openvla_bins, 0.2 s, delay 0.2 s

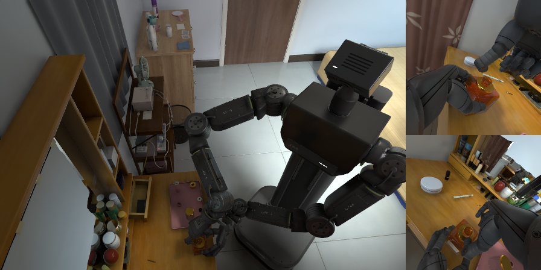R -13 396 922, 6 77 64, -93 27 -24, 33, tips 13 8 92, 13 71 93, 5 37 61, -8 35 53, -18 32 48. L 0 426 968, -90 36 23, -13 -74 66, 52, tips 13 -10 105, 17 -75 107, 3 -74 106, -10 -75 102, -23 -72 92. Base. Camera 1805, 0 -66 -75

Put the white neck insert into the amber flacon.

128 128 128 128 128 128 116 129 126 133 127 132 134 128 128 128 128 128 128 127 128 129 128 128 128 128 128 128 117 128 128 128 128 128 128 128 128 128 128 128 128 128 128 128 128 128 128
